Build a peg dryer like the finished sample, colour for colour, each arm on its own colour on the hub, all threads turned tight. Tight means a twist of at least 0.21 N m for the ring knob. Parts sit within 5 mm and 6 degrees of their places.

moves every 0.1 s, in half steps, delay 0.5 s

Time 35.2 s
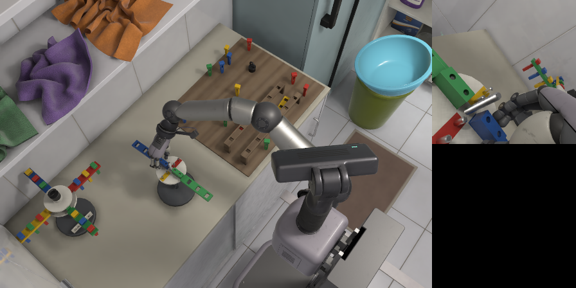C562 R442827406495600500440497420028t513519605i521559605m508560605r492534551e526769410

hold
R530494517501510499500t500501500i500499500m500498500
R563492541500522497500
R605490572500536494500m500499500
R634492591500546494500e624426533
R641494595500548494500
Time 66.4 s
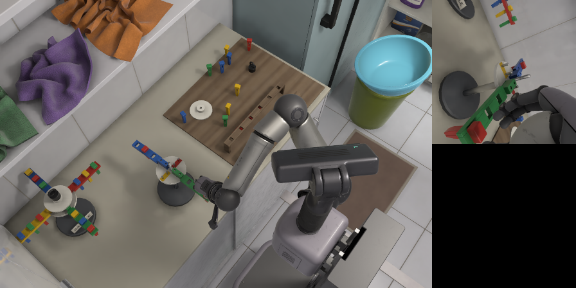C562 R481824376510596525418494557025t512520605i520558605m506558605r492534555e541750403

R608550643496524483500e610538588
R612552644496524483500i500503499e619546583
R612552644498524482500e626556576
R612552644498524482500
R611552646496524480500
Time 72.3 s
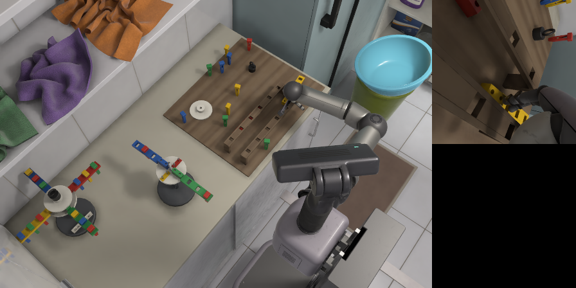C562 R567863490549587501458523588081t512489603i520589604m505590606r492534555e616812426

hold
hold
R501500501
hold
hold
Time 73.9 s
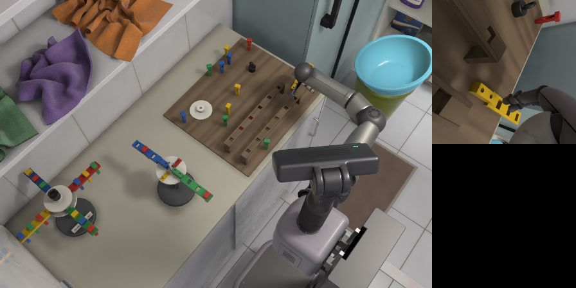C562 R576857504550587501458523588081t512489603i520589604m505590606r492534555e614808428

R489504509498480523500
R481508521495460541500t500509502i500496501m500496500e516528485
R474512528490446558500t500517502i500488501m500488500
R473514532486440563500t500516501i500487501
R474514531487448559500t500511500i500489500m500489500
R481514526489458547500t500509500i500490500m500489500
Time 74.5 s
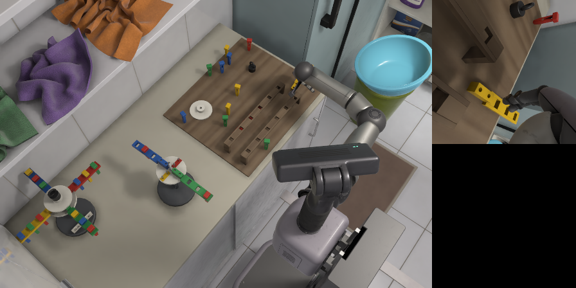C562 R575857504548588502455523587081t512489603i520589604m505590606r492534555e615809428

R490514520490468537500t500513500i500489500m500488500
R494510516494478527500t500507500i500489500m500488500
R496504513i500493500m500489500
Rt500504500i500494500m501494500
Rm501496500
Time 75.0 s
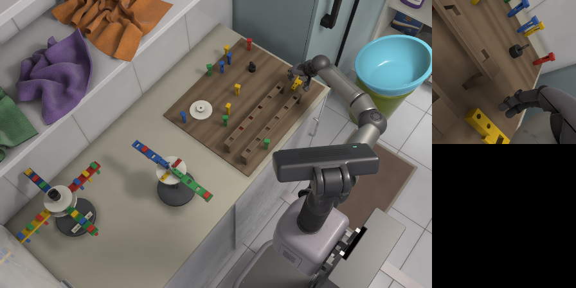C562 R569861509512599503423507563053t512508605i520573606m505574606r492534555e614808428

Rt500501499m500498499
Rt500502500m500499500
Rt500501500
R498506496
R498522496497498500500
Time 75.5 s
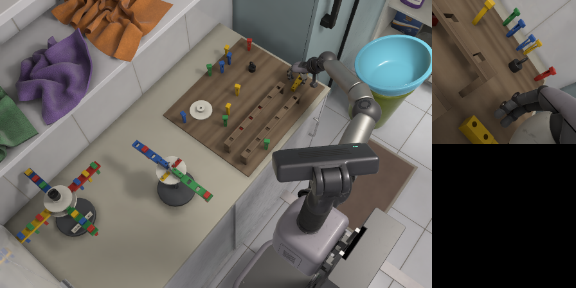C562 R568863512500600501417500556030t512517605i520560606m506560606r492534555e609800432

R500532494
R498536496
R498530496t500506500i500494500m500494500
R498520496
R498510496t500506500i500493500m500494500
R500504497t500506500i500493500m500494500
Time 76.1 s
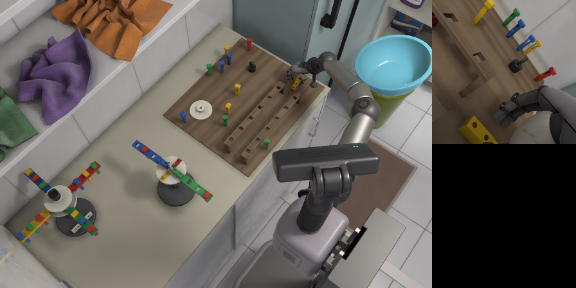C562 R568865512500600500417500555028t512519605i520560606m505559606r492534555e607799433

Rt500505500i500493500m500494500
Rt500500499i500496499m500494499
Rt501510497i499495498m500496498
Rt502521492i498491496m499492495r500500498
Rt504530487i497488495m499489494
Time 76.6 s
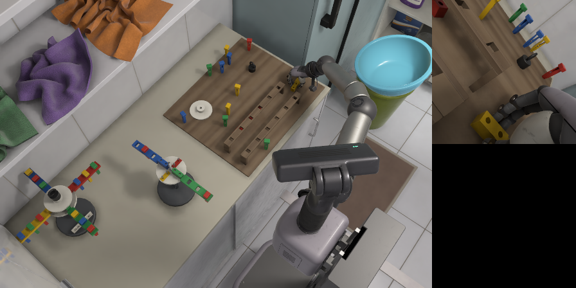C562 R568870511500600499416500555016t513525605i520553606m505553606r492534555e606800434

Rm499489494r500500497
Rt504527488i498487495m499488494
R498496496r500500498
Rr500500498
hold
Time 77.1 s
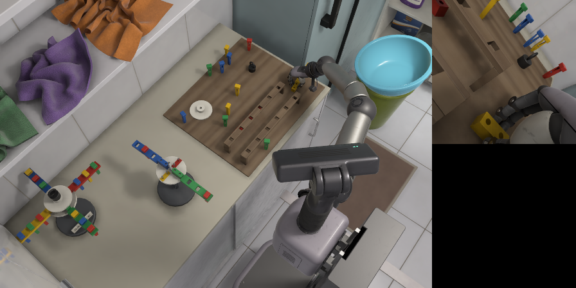C562 R568870512500600499416500555011t512526604i520549605m505550605r492534554e605800434

Rr500500498
hold
Rr500501498
hold
R500494497
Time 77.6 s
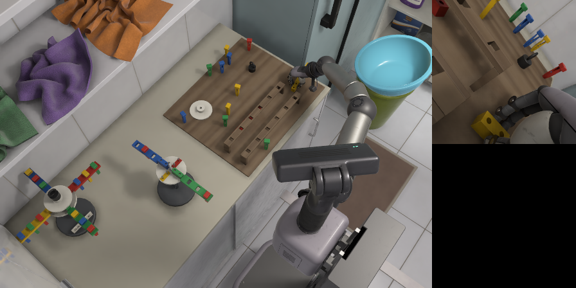C562 R568870511500600499416500555010t512527604i521550606m505550605r492534551e606800434

R498468496r500501499
R495438493500494500500
R478406471501470501500
R455392442503442500500
R428398410503418500500
R409412386501406499500t504526489i496486494r500501499
R399428371501400499500e503496500
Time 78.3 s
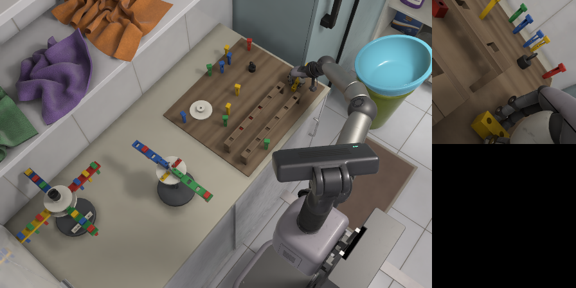C562 R568868511500600499416500555010t512527604i521550606m505550605r492535548e607799433

R391436364500398500500e489478506
R390442360500398500500e475464512
R388442359499398501500e461442516
R387444357499398501500
R387444357499396501500
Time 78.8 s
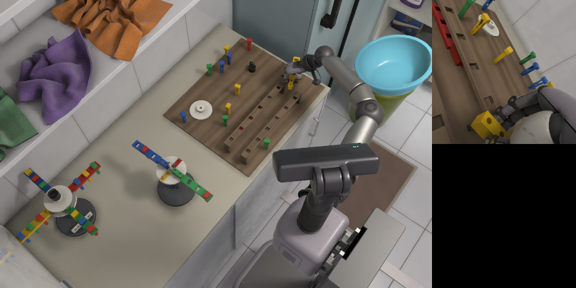C562 R557850499500600500401500516010t512527604i520550606m505550605r492536547e611800430

R387444357499396501500
R385444359499398501500
R385446359497398503500
R387446360497398503500
R390448363496402502500
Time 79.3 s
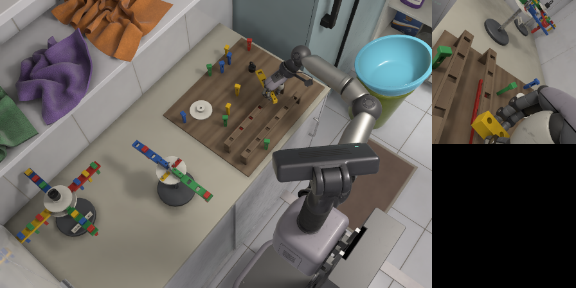C562 R536839473500600501412500452010t512527604i519550606m505550605r492537547e604790433

R396450371497406500500
R409456386497418500500
R425464404499432501500
R449474434499454501500
hold
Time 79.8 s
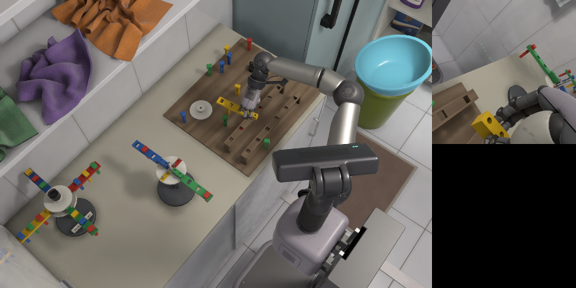C562 R514828447498600501463500407010t512527604i519550606m505550605r492537547e583776435

hold
hold
hold
hold
Rt503526489 B502502500
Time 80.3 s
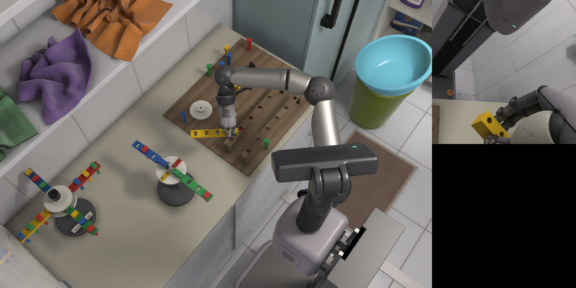C562 R499821428498600499510499400010t512527604i519550606m505550605r492537547e564770432

B509511500
B519524499
B528535499
B533542499
B534543499
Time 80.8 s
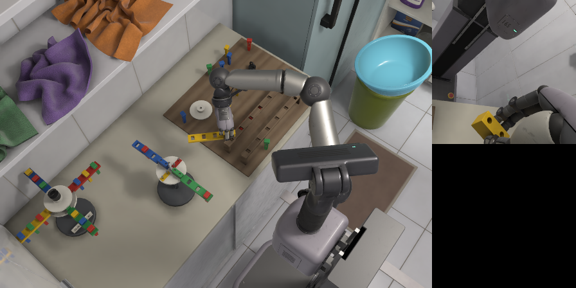C562 R498820427498600498512499401010t512527604i519550606m505550605r492537547e563770432

B530538499
B522528500
B512515500
hold
hold
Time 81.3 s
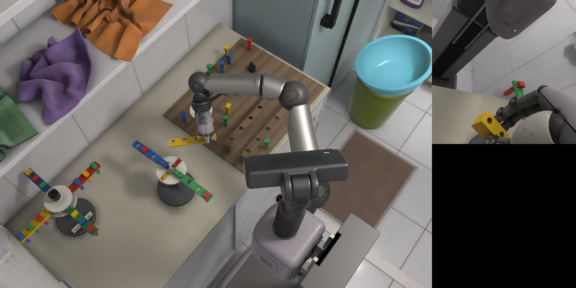C562 R476820422498600499512499401010t512527604i519550605m505550605r492537547e542770427

hold
hold
hold
hold
hold
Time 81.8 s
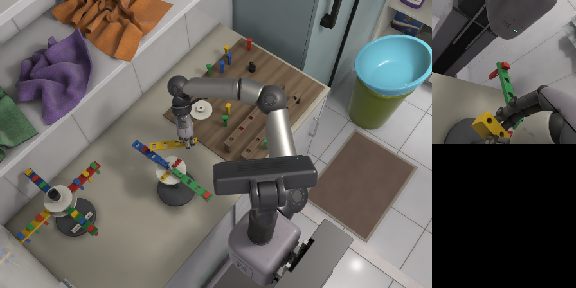C562 R467820421498600499512499401010t512527604i519550605m505550605r492537547e533770426

R500494497
R496470496500494500500
R485446489500486500500
R449434472500466500500
R414436448500446500500
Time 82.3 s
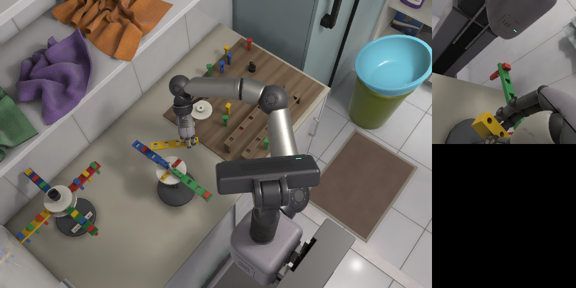C562 R467820421498600498512499401010t512527604i519550605m505550605r492537547e533770426

R389446420500432500500
R384460396499424501500
R406484375497420500500
R434512371497422500500
R463550398497436500500
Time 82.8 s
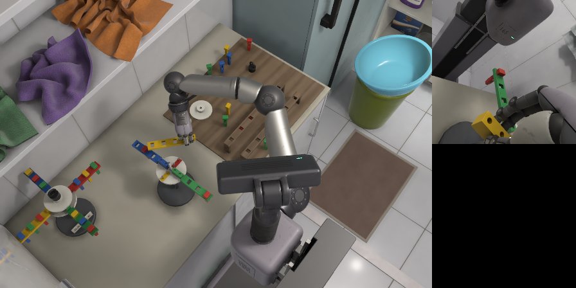C562 R462812418498600498525499403010t512527604i519550605m505550605r492537547e524767422

R482580434499452501500
R493590469499472501500
R500580489
R501554496500494500500
hold
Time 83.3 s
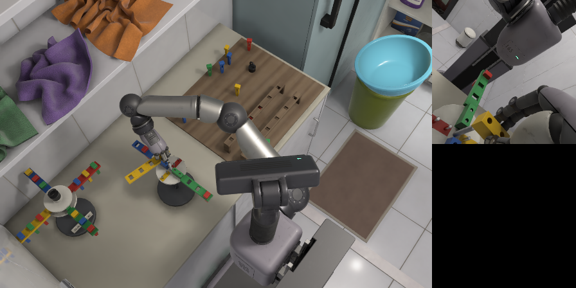C562 R445810397500600497569498427010t512527604i519550605m505550605r492537547e499769408

hold
hold
hold
hold
hold
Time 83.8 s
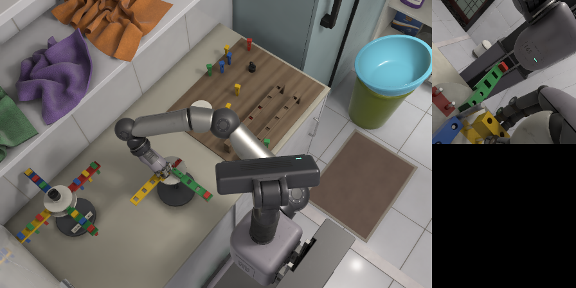C562 R444824394500600496577497437010t512527604i519550605m505550605r492537547e496773408

R500462500500504500500t502526489
R504430504500512500500
R522406529497538497500
R546410562496566496500
R573452600493588493500
R593500629490600493500
R605540643488604495500
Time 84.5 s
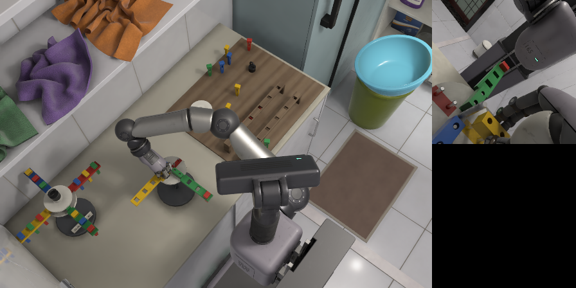C562 R444820394500600496576498435010t511527604i519550605m505550605r492537547e497772408

R609558647487606496500
R611566646489606498500
R609568644487606499500e663556550
R609568644489606500500
R611570646489606503500
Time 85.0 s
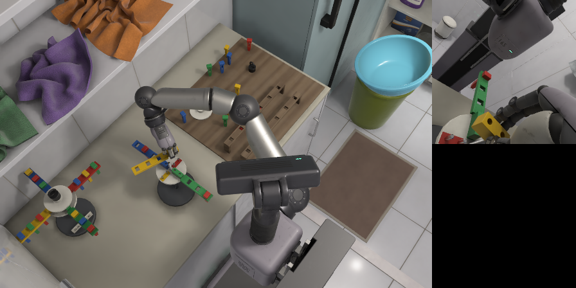C562 R456813412500600492533492406010t511527604i519549605m505550605r492537547e517769420

R611568646490606505500
R611570646490606505500
R611568646492606506500
R611570646493606507500
R612570644495606509500
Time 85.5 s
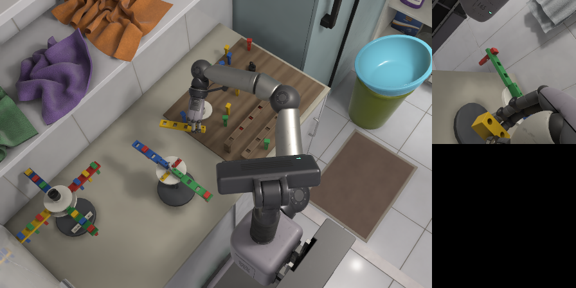C562 R477825441492599486464484408010t511527604i519549605m505550605r492537547e548778430

R611570643495606509500t504526489
R611570643496606510500
R608568643498606511500
R609568644500606511500
R606568641502606510500
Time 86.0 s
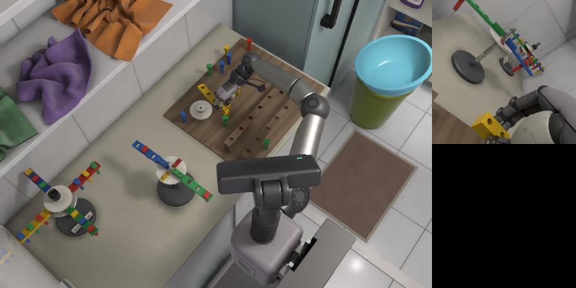C562 R498839469478597491414476455010t511527604i519549605m505550605r492537547e570791428

R599572632505600510500
R585574617506592508500
R561576584506570505500
R536572549504546501500
R515554522
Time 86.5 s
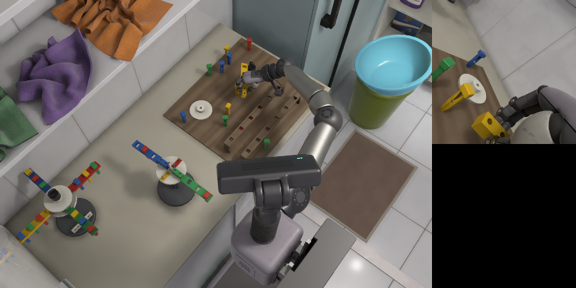C562 R518852497470595507407469522010t511527604i519549605m505550605r492537547e579801425

hold
R500512500501504499500
hold
hold
hold
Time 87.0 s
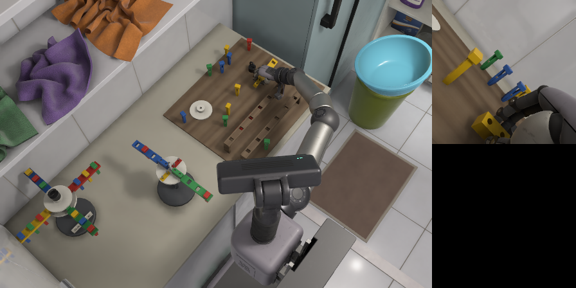C562 R530867514472594522427465558010t511527604i519549605m505550605r492537547e575803427

R490502499479502475500
R487506502458504451500
R487502505455504445500
R493500505t505524490i498488495
Rt502511497i499494498m500494498
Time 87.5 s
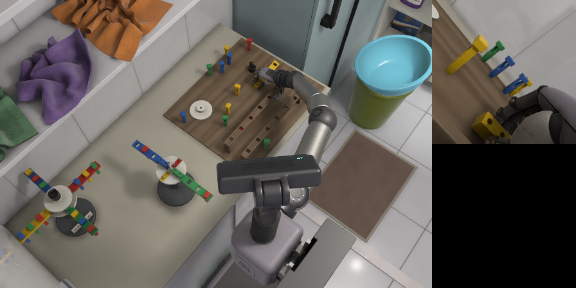C562 R531868514473594523428465559010t511527604i519549605m505550605r492537547e574803427

Rt500499500i500501500m500501500
Rt499498500i500502500m500502500
Rt499498500i500503500m500503500
Rt500497500i500503500m500504500
Rt500491500i500509500m500509500r500499503
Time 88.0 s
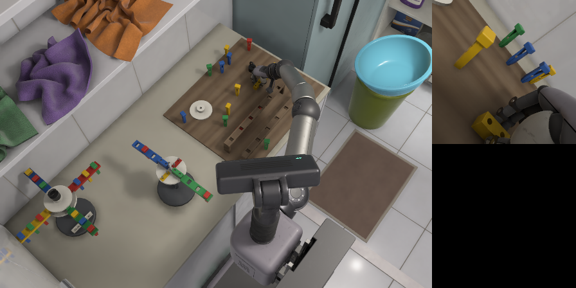C562 R530870514498600502424497565011t512527604i519550605m505550605r492537547e560798432

R500498497t501492500i500509500r500499504
Rt501495500r500499504
Ri501503500r500499504
Rr500499504
Rr500499504
